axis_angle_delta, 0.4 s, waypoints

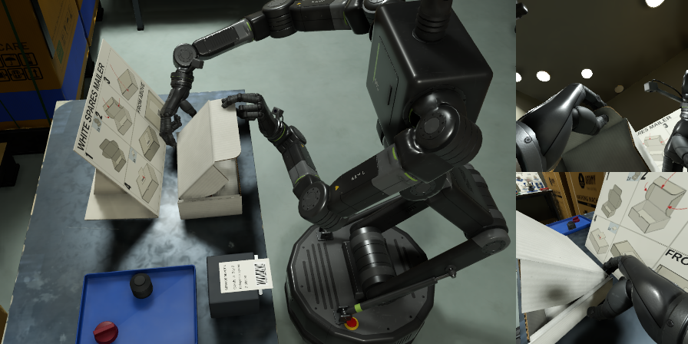R 555 -160 823, -36 53 -77, 83 56 0, 77, tips 15 1 124, 23 95 125, 6 92 125, -10 40 66, -22 39 60. L 440 -123 959, 98 1 19, 19 0 -98, 0, tips 15 -42 122, 24 -53 125, 7 -53 126, -10 -42 56, -22 -42 51. Base. Camera 467 879 1852, -7 -65 -76, -99 10 0

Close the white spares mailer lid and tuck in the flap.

right position: -0.1 0.0 -0.1; rotation: 0.18 0.27 0.94 0.3; gripper: 6.2; thumb: 0.0 0.0 0.0; index: 0.1 -0.8 0.1; middle: 0.0 -0.1 0.0; ring: 0.0 0.0 0.0; little: 0.0 0.1 0.0
left position: 0.8 0.0 -4.4; rotation: 0.09 -0.93 0.36 0.9; thumb: 0.0 0.1 0.0; index: 0.0 -0.2 0.0; middle: 0.0 -0.2 0.0; ring: 0.1 0.1 0.0; little: 0.1 0.1 0.1
base: 0.0 0.0 0.0
